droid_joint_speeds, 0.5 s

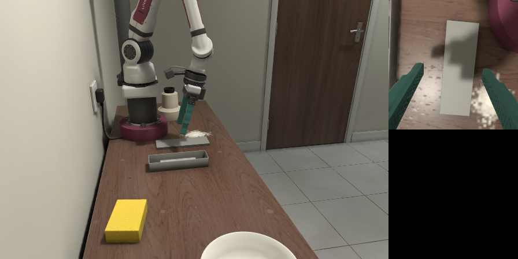R joints 36 19 145 -29 36 -27, 120 -139 71, -28 -1 -96, 0 100 -1, 80. Camera 15 -1018 420, 15 91 -38, 99 -17 -1

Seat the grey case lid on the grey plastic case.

[-0.10, 0.31, 0.01, -0.08, -0.34, 0.39, 0.00]
